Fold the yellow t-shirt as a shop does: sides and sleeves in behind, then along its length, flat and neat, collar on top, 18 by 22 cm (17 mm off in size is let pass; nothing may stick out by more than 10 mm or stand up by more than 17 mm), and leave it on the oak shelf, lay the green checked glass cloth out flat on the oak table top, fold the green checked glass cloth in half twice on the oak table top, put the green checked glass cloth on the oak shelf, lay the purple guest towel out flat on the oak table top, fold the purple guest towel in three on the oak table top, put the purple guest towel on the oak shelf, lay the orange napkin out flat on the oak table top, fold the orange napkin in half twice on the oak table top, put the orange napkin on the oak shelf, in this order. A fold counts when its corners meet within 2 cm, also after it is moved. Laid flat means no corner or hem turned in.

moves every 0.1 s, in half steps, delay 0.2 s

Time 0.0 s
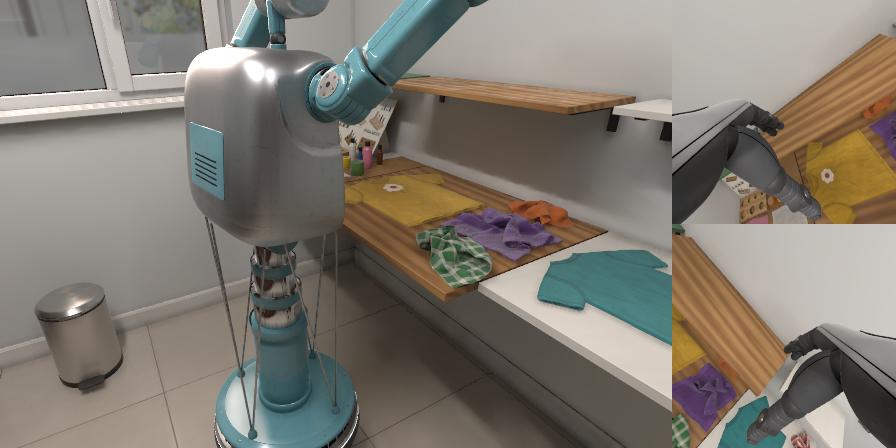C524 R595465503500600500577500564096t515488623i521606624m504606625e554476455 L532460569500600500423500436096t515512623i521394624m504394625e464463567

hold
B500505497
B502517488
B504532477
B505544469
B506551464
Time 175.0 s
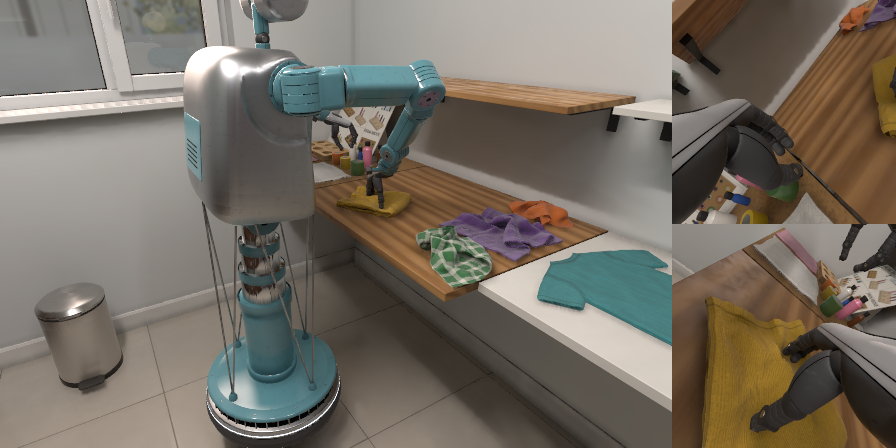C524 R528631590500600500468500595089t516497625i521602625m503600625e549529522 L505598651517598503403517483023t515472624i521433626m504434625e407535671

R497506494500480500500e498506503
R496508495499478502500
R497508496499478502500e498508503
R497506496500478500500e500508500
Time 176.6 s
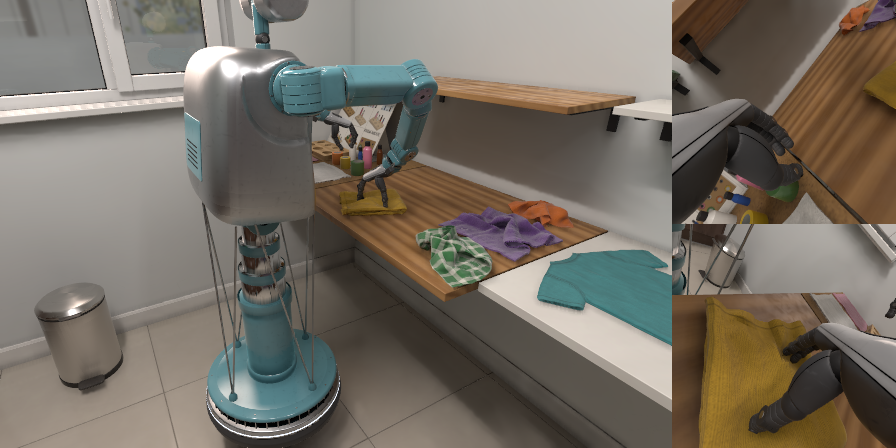C524 R526631588500600500421500561090t517496625i521602625m503600625e546530528 L505598651517598503403517483023t515472624i521433626m504434625e407535671

R501506498500478500500
R499506497500478500500e499528497
R498506499500476500500
R499506497499478502500e498530499
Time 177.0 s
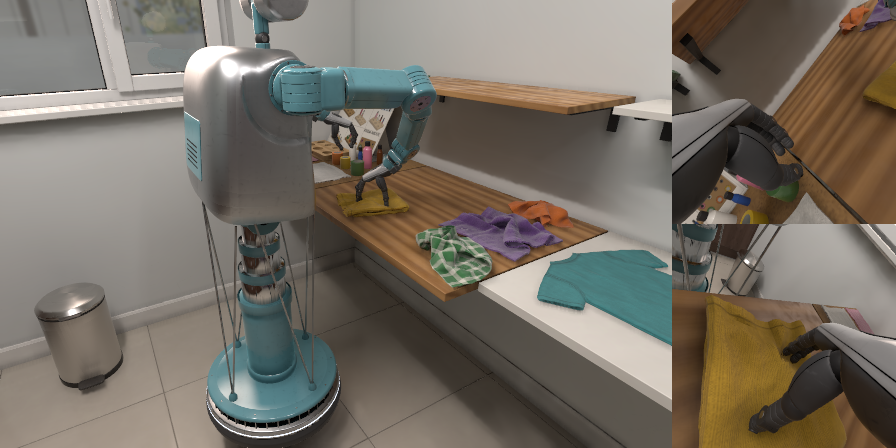C524 R526631588500600500412500548090t517496625i521602625m503600625e545534528 L505598651517598503403517483023t515472624i521433626m504434625e407535671

R497506498499478502500
R496506495500478500500e496526500
R495506497500480500500
R496506495500484500500
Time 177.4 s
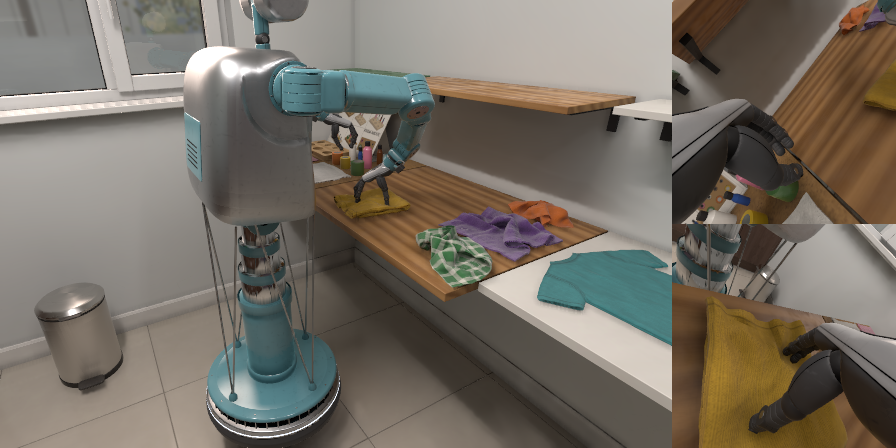C524 R525631588500600500406500534090t517496625i521602625m503600625e545538529 L505598651517598503403517483023t515472624i521433626m504434625e407535671

R497506498500488500500e498516499
hold
R499506497
hold
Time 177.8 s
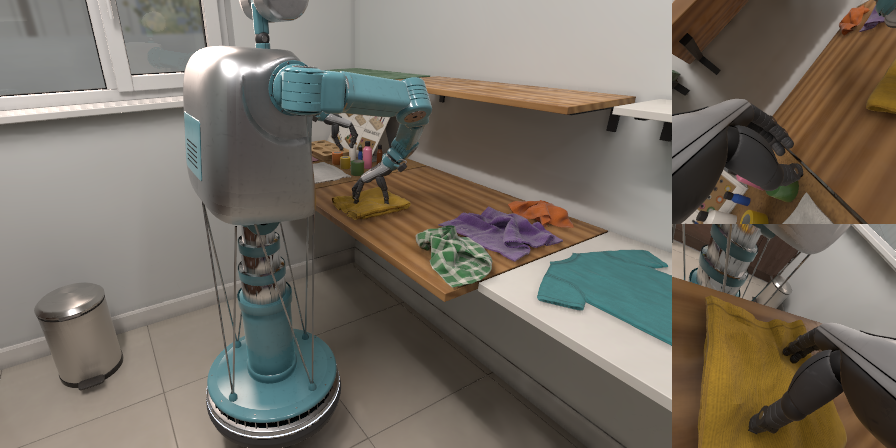C524 R525631587501600500403501522090t517495625i521601626m503600625e544541529 L505598651517598503403517483023t515472624i521433626m504434625e407535671

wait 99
R497506498
R496506495e500512496
R491506492e502514492
R483506490e504510489
